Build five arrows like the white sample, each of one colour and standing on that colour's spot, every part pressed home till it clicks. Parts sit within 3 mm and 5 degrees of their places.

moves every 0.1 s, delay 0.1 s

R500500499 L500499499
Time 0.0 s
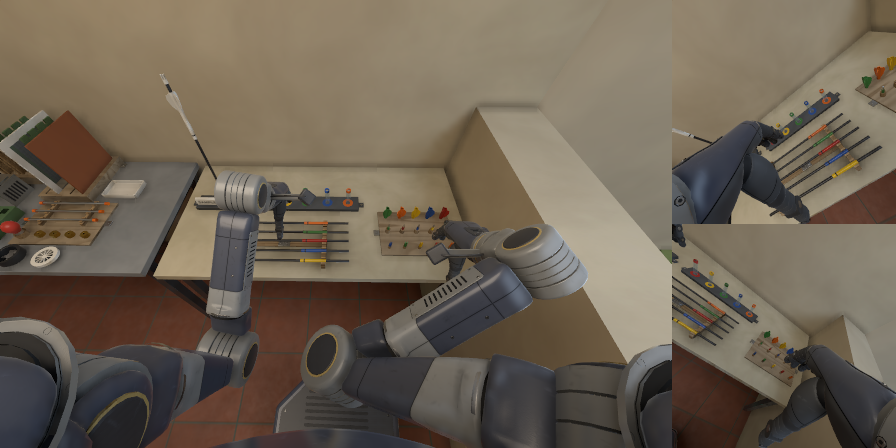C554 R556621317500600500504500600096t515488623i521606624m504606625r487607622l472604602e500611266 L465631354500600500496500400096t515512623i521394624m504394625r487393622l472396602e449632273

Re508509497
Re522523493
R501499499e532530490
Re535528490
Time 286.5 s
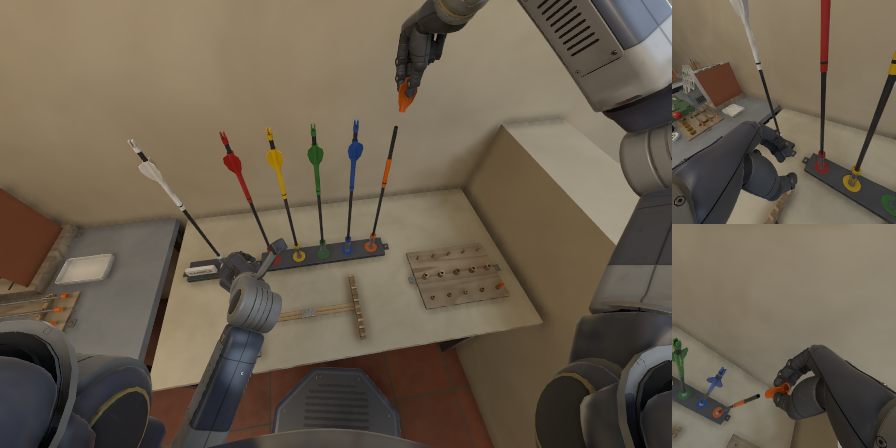C554 R531558371500600499485501599004t514536624i523555625m506554626r490543556l478542551e592544306 L449646326512589545588511454022t516472625i524434625m507435626r490460566l479461560e443629219

R500500499
Rr499500500
hold
hold
R500500498
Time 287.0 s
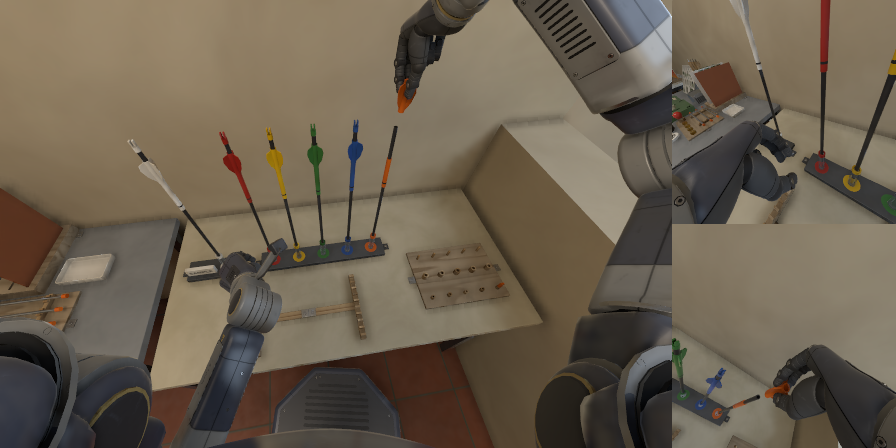C554 R531558371500600500485500599004t514535625i524555625m506553626r489543556l478542551e592544306 L449646326512589545588511454022t516472625i524434625m507435626r490460566l479461560e443629219

hold
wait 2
R498506498500500499500
R496512498500500498500e499501501
R496514498
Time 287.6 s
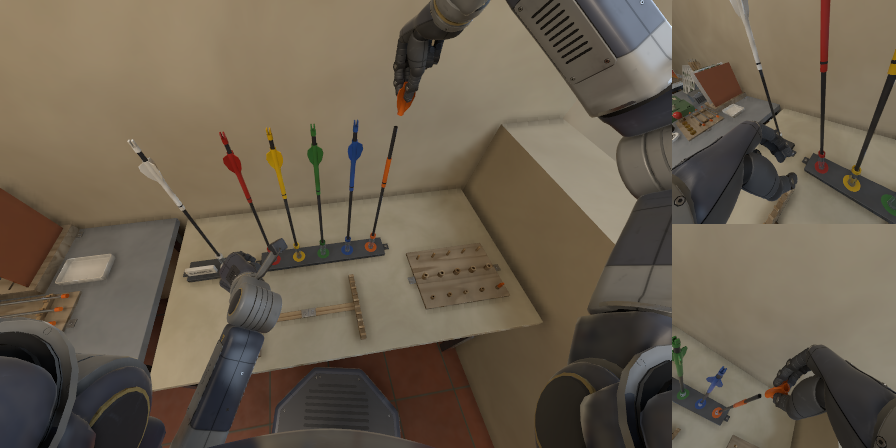C554 R530561371502600500485501599004t514535625i524555625m506553626r489543556l478542551e592545306 L449646326512589545588511454022t516472625i524434625m507435626r490460566l479461560e443629219

R498513498500500499500
R499511498
R499509499
R500508499
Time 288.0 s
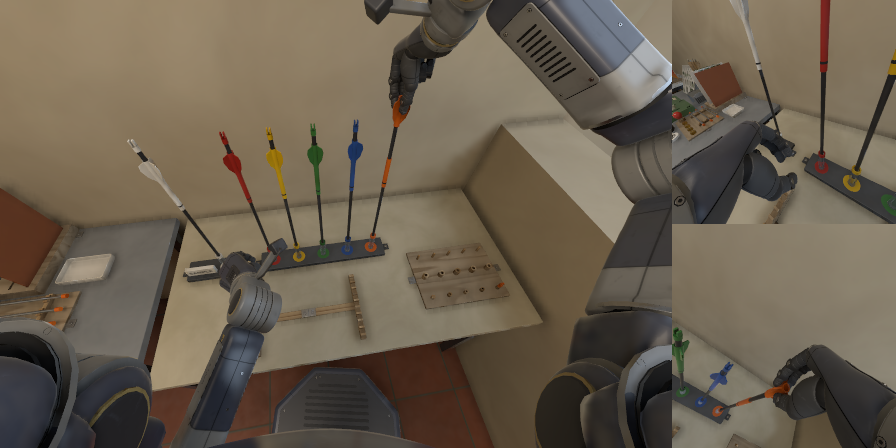C554 R530566370503600500485501599004t514535625i524555625m506553626r489543556l478542551e593547306 L449646326512589545588511454022t516472625i524434625m507435626r490460566l479461560e443629219

R500506499
R500503498
hold
hold
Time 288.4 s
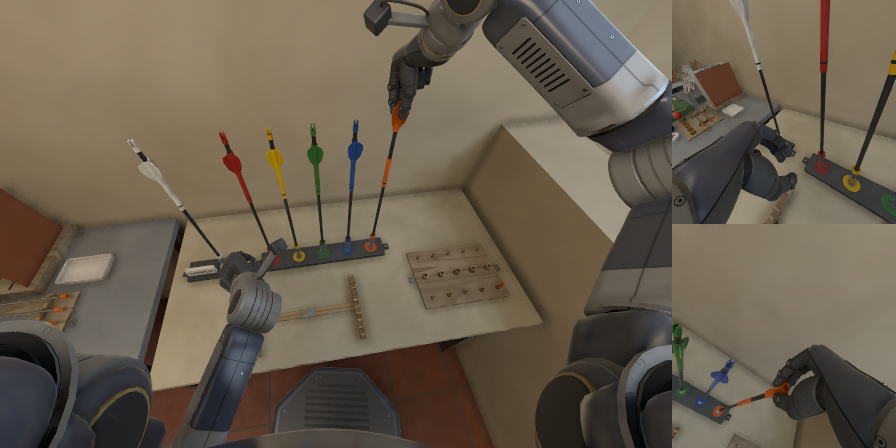C554 R530568370503600500485501599004t514535625i524555625m506553626r489543556l478542551e594548306 L449646326512589545588511454022t516472625i524434625m507435626r490460566l479461560e443629219

hold
R499501499
R499508499t502515495i498493497m500494497r500499501l501499501
R499517498t503522491i497489495m499490495
R500524498t503523491e504511499
